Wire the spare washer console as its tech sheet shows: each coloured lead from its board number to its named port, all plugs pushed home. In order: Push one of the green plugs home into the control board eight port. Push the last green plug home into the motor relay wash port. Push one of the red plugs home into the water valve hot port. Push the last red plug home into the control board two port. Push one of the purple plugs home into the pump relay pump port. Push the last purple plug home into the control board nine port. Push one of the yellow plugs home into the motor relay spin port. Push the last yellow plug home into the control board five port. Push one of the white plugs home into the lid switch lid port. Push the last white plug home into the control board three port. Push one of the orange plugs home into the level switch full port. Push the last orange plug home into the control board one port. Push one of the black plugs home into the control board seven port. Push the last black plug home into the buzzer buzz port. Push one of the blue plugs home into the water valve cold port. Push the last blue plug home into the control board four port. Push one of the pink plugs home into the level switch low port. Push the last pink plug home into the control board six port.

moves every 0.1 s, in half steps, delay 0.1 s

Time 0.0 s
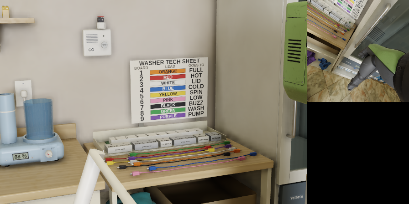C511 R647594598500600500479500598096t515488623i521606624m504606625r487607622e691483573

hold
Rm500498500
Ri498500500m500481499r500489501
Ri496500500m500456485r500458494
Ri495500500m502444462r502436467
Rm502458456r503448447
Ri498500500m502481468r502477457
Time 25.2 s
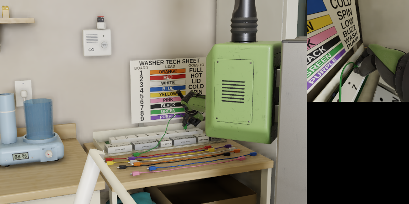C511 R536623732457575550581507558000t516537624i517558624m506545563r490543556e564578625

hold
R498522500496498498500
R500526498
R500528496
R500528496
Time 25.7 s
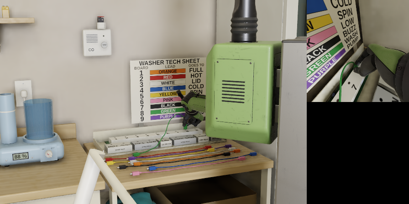C511 R536623731457575550580507559000t516537624i517558624m506545563r490543556e564578625

R498528502496498500500
R495528505496496500500
hold
R498526496496500498500
hold
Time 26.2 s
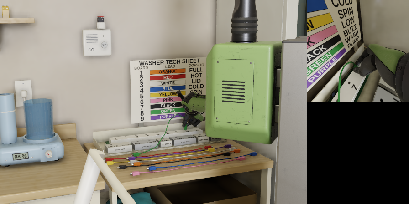C511 R536624732457575549580507560000t516537624i517558624m506545563r490543556e563577625

hold
hold
R498524496
R500528496
R501530494
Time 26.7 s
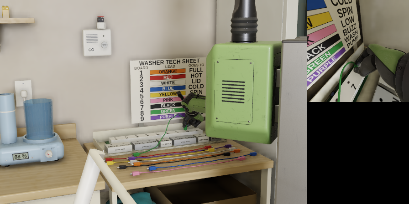C511 R536624732457575549580506560000t516537623i517558624m506545563r490543556e564578625

R499530494
R496530500496498500500
R496530503
R496530500
R498530498
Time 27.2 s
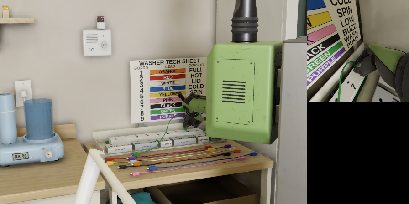C511 R536624732456575549579507561000t516537623i517558624m506545563r490543556e563577625

hold
hold
R498518502494502497500t502524489i504476489
R500506504494504497500t501508497i501492497
R499500506t500499500i500501500
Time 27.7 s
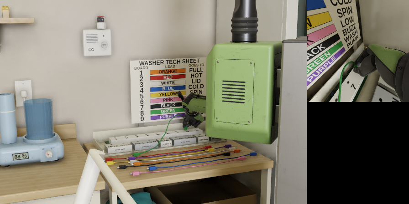C511 R536624732457576549580507560000t515536623i516558624m506545563r490543556e563577625

R500494504498504500500t501499500i501502500
R507482495496510500500t501498500i500504500
R519466480494520497500t501497500i500504500
R530452465495530495500
R536440456497534496500t500495500m500499504r500498504
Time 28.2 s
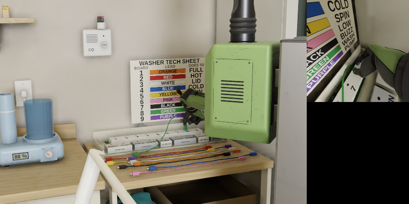C511 R539618729465579551587508548007t516532624i516563624m506545563r490543556e567578625

R536430456502534496500i499501501m500498507r500499505
R529426459508526497500t499497501i499501501m500498508r500499505
R511440479516506498500m500499504r500499506
R492460501522486499500i499501500m500500502r500499505
R482478514526474501500m500500502r500499504
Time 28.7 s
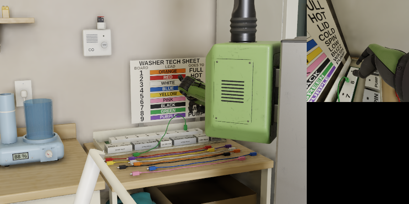C511 R545603722474573563593502537010t515528625i515565626m507542570r490541564e579577625

R478486517526470501500
R476492517524468503500m500500502
R474494517522468505500m500501502
R472498515520466504500
R472498515517466506500
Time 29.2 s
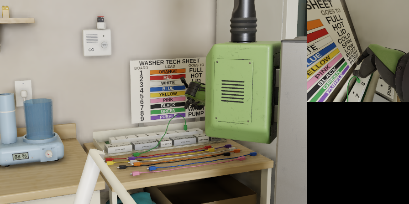C511 R538600727453559566579494561011t515528625i515566625m507543573r490540565e588576623

R474498515517466506500
R476498513515466506500
R481498508515464506500
R486498502515464506500
R490496497513464508500
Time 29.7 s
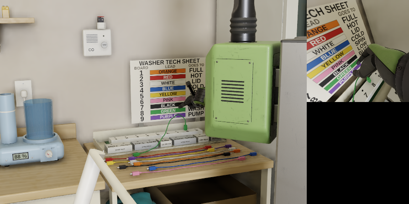C511 R531599729431547555557488581011t515528625i515566625m507543574r490540565e593574623

R493498491511464507500
R496498485509464505500
R496498481509464505500
R498498484507470505500
R500500486505478505500
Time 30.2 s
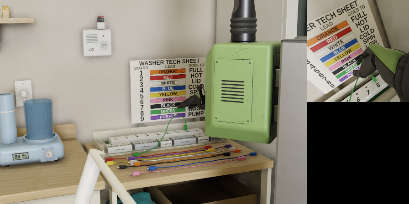C511 R530598725415539535531483594011t515528625i515566625m507543574r490540565e598571622

R499500492502488502500
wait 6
R498500500
hold
R498500500500500500500
R500500500
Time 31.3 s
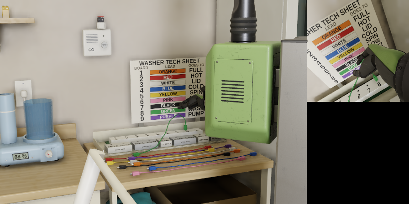C511 R529598724413538531526482595011t515528625i515566625m507543574r490540565e598571622

B500500501
B500500510
B500500527
R496500499 B500500546
R492500499 B500500560
R493500497 B500500564
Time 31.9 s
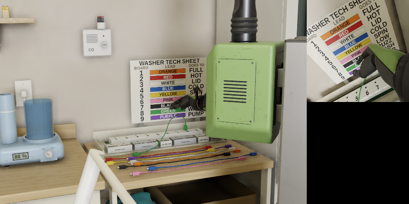C511 R510598720410538524518482597011t515528625i515566625m507543574r490540565e585571626

B500500561
B500500549
R502498501 B500500533
hold
R505500504
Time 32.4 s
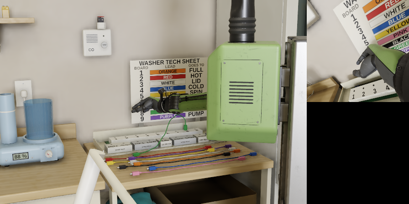C511 R473598707408538508501482598011t515528625i515566625m507543574r490540565e566571627

R506500502
hold
hold
hold
R500502500
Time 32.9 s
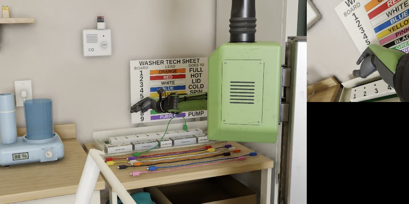C511 R474598708408538508501482598011t515528625i515566625m507543574r490540565e567571627

R500510500e500512500
R500528500e500528500
R500544500e500544500
R500552500e498550499
R500552500e496552499
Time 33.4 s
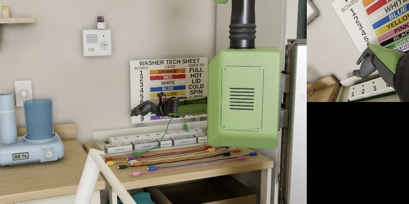C511 R474605708408538508501482598011t515528625i515566625m507543574r490540565e567579627

R500544500e498546499
R500532500e503534503
hold
hold
hold
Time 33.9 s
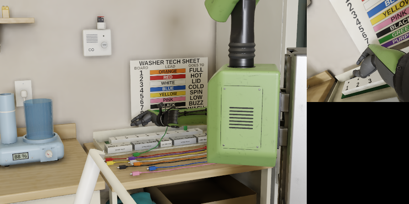C511 R474613708408538508501482598011t515528625i515566625m507543574r490540565e567586628

R499500497
hold
R499500497500498500500
R502500490499492502500
R504498480499484504500
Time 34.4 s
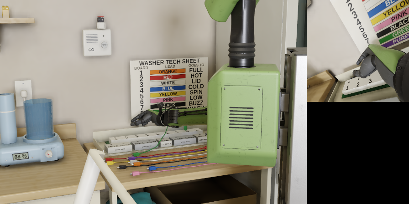C511 R474613707408538506499482598011t515528625i515566625m507543574r490540565e567586628

R508498469496474505500
R512496460495466507500
R515496452493462506500
R516494450493462506500
R517496447491464505500
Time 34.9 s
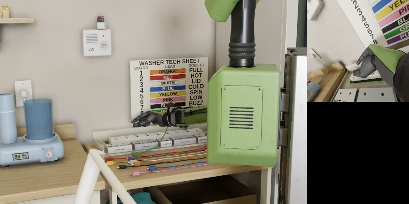C511 R477612696408532478472486595011t515528625i515566625m507543574r490540565e572581629

R521502442490464504500
R522516434486464503500
R525530426483466500500
R525546422483470493500
R523552425489476485500
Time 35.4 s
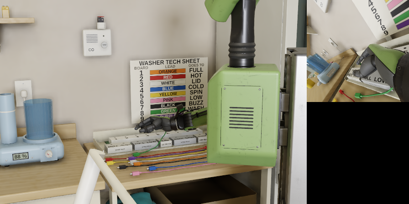C511 R483618677419527448445497584011t515528625i515566625m507543574r490540566e576580628

R516546448501484477500
R509534473512492470500
R502524490518498466500
R498520495520498467500
R499520497515500474500r500500501
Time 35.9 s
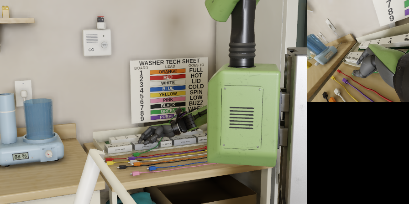C511 R486627670433551446440504580011t515528625i515566625m507543574r489540566e578569631

R501520498509500482500r501500501
R503516499504500491500
hold
R504514501
hold
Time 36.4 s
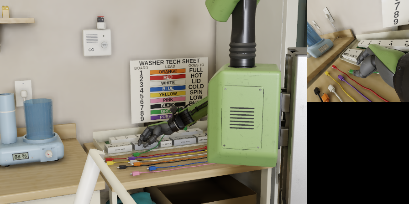C511 R485628670438561450439504579011t515528625i515566625m507543574r490540566e576564633

hold
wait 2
R504518500488506514500
R503522499483510526500r502502501
R498528495488510519500
R491534490496508500500r502502502
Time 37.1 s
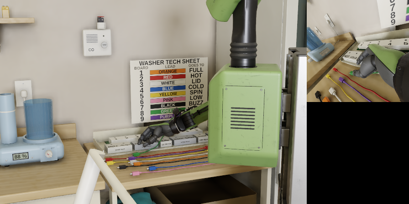C511 R485627670431554452442499582011t515528625i515566625m507543574r490540564e578571631

R487538484501504486500
R483540478505502476500
R482540474507500473500
R481540471507500473500
R486540471506500474500r500502504
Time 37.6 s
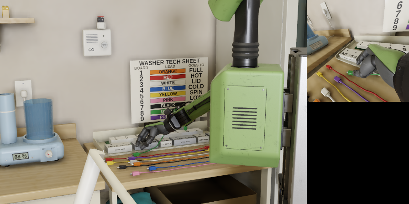C511 R482630669444576467445496584011t515528625i515566625m507543574r491539564e573557634

R488540471506500474500r500503504
R493540474503500477500r500503504
R496540477499498482500
R499540480494498489500
R502534494491498494500
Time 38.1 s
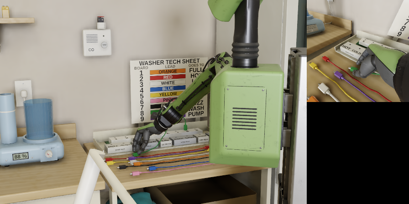C511 R479636665461589478445497584009t518529624i515566625m507543573r492541567e560545636

R506518502494500498500t497498500m499501501r499500501
Rt496497500m499501502
R506518502t495497500r499500500
Rt496499500
Rt497507498i501493498m500501499r499500497
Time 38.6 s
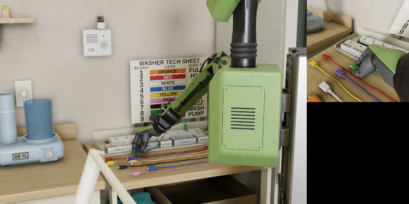C511 R479636665461589478446498584009t519530624i516565625m506542573r491541567e560545636

Rt498514496i502486496m500500497
Rr500500497
Rt498508498i501490498m501500497r500500497
Rt498502500i500495499m501500497r500500497
Rt498503500m500500497r500500497
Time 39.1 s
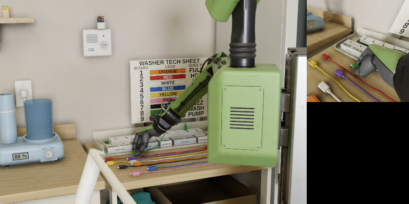C511 R479636665461589477446498584000t519536622i517560624m507542569r490541562e560545636

Rt497504499m500500497r500500497
R507512499m500500497r500501497
R507510499492500503500
R508506501488500508500i500494499m500501498r500501497
R507498503484498513500
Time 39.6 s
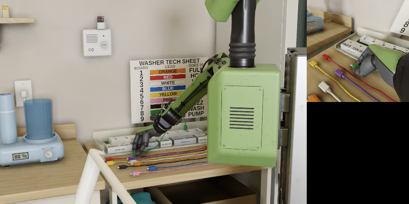C511 R479636665459587473445500584000t517537622i517561624m507542565r490542558e562546636

R507488505480496518500t499504499r500501498
R504476506476494523500t501505499i500493498m500501499r500501499
R502464505473492524500t501503500i500496499
R502456505474492526500t501500500i499500500m500501500r500500501
R497452507478492528500m500501502
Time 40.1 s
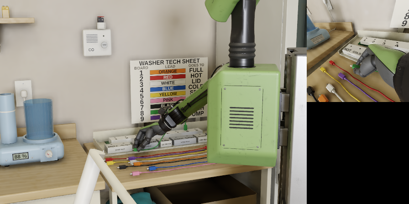C511 R480629666446571454440506580001t517535623i516560624m507544563r490543556e571554635

R483450517497496525500t500502500i500498500r500499502
R467450528519502518500t500502500m500500503r500499502
R460454531532506513500
R463464528538508509500
R470470527538512507500t500503499i500497499r500500501
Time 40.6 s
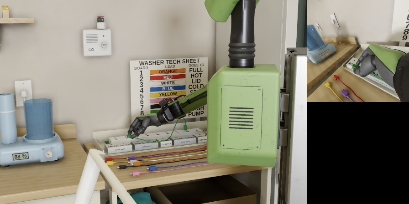C511 R472617672436568464441486579002t517535624i516561625m507544566r490542559e572559634

R475472529538512507500
R478476528536514506500
R479478526535514505500i500497499
R481480525535516503500
R483484526535518499500
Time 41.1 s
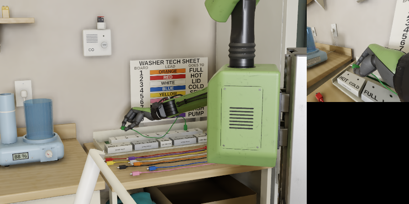C511 R466611681430572496452458577001t517536623i516561625m507544566r490542559e574566633

R486486525534520496500
R487490523533520492500
R489490522532520489500
R494494521528520483500
R499494519525520480500
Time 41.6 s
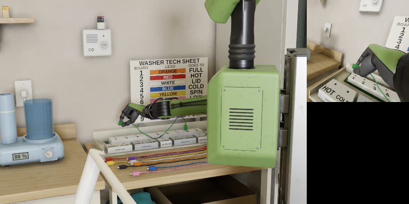C511 R464608688439574528460440570002t517536623i516561625m507544566r490542559e571579630

R501496518522522477500
R506498517519520473500
R509500516518520471500
R516500515514518469500
R521498513512518466500
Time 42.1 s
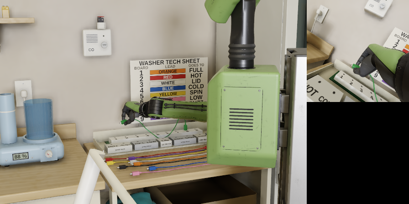C511 R467608693464579550458438566001t517536623i516561625m507544566r490542559e565587628

R527496513510516465500
R530496512508516464500
R535496510508514464500
R538492509506514464500
R544488509506514464500
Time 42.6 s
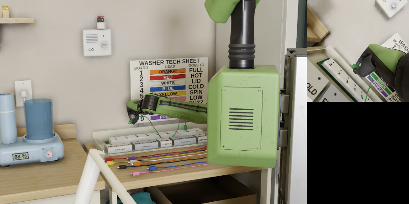C511 R476608697497580559449448568001t517536623i516561625m507544566r490542559e561589627

R546486510504514463500
R549484511504514463500
R554482511504512463500
R558478510504512463500
R560476511502514462500
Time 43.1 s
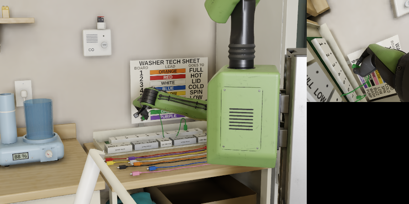C511 R490603699530574561442463573001t517536623i516561625m507544566r490542559e560586628

R560472511501514464500
R561472509501512464500
R564474508500512461500
R564474508500512463500
R562474507498512462500
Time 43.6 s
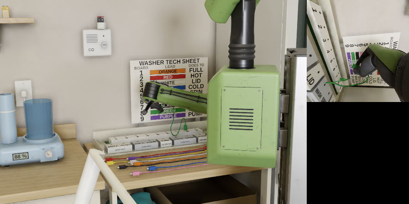C511 R507596702559558556442482579001t517536623i516561625m507544566r490542559e562581631

R560476507497512464500
R550482505497510471500
R535488503498508478500
R519494501498504488500
hold
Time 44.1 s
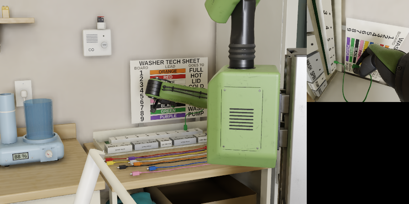C511 R519592703575544550445497584001t517536623i516561625m507544566r490542559e564577632

hold
hold
R500504500
R500518500e501514498
R501534498e500532500
R500544500e500544500
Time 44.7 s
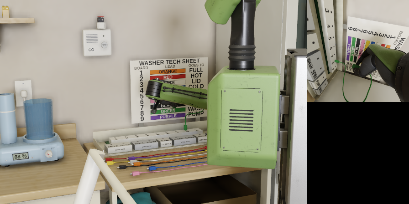C511 R519595703575544550446497584001t517536623i516561625m507544566r490542559e564580632

R500542500e500544500
R498530499e500532500
hold
hold
hold
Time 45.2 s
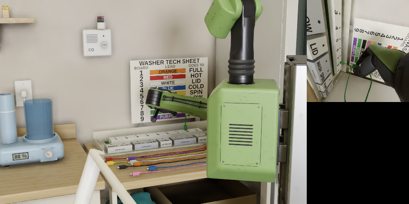C511 R519601703575544550445497584001t517536623i516561625m507544566r490542559e564586632

R500500500
hold
hold
R503516497498502499500
R509534495
R510560496496500499500
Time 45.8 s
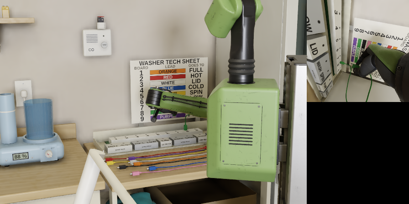C511 R519603703575544549446498584001t517536623i516561625m507544566r490542559e564587631

R510572496496496499500
R508568497498494499500
R503550497498494499500
R501526498
hold
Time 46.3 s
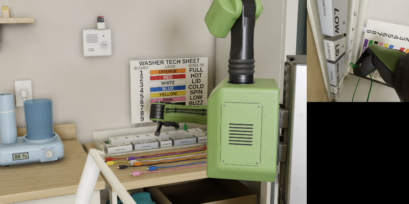C511 R521618702574545551443500582001t517536623i516561625m507544566r490542559e568591630

hold
hold
hold
hold
hold
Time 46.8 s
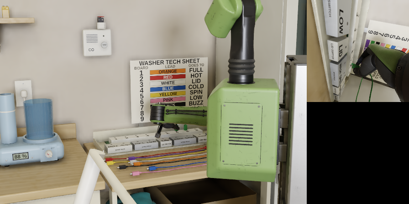C511 R521619702574545551443500582001t517536623i516561625m507544566r490542559e568591630

hold
hold
R496510499500492496500
R497518497497486490500
R499522497499488491500
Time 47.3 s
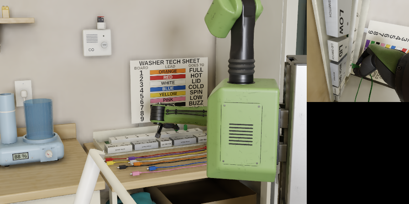C511 R521620702573544553440502580001t517536623i516561625m507544566r490542559e569591629

R499520497499492497500
R498516499
R498512499500496500500
R500510500500496500500
R503508499
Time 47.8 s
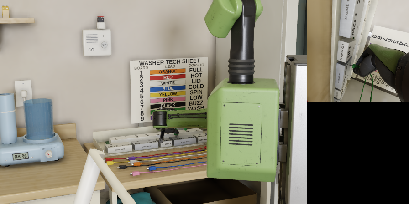C511 R521624702570542557435504576001t517536623i516561625m507544566r490542559e570591629

R502506501
hold
hold
hold
hold
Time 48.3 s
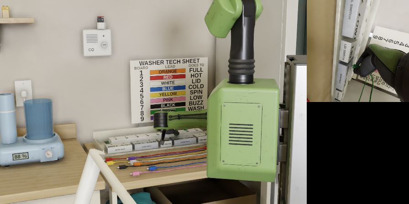C511 R521625702570542558435504576001t516536623i516561624m507544566r490542559e571591629

R501504498
R503508497t503507498i501494499
R505510498t504513496i502488497m500500499r500500499
R504508500500498500500t504513496i502487496m500500498r500501498
R503506499t503516494i503484494
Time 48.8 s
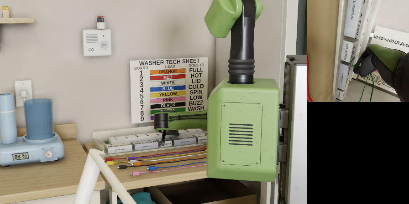C511 R521626701570542558435504576000t517537623i516560625m507544566r490542559e571591629

Rt503519493i503480492m500501498r500501498
Rt503522491i504477490
Rt504524489i505474488
Rt504527486i505471485m500500499r500500499
Rt504527486i503469483
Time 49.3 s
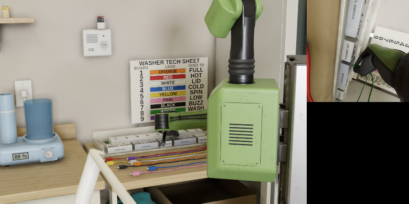C511 R521626701569542559434503575000t518539623i518560625m507545564r490543557e571590629

Ri505469484
R500504500
hold
hold
hold
